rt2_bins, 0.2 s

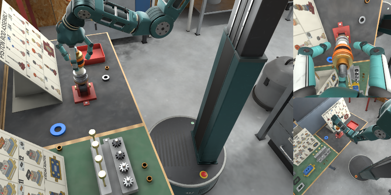R 548 95 1029, 0 0 -100, -92 40 0, 69, tips 0 -43 153, 37 21 153, -37 21 152. Camera 340 833 1609, -6 -68 -73, -100 4 4

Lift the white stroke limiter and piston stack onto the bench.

0 128 128 115 128 128 128 136 128 128 128 128 128 128 128 128 128
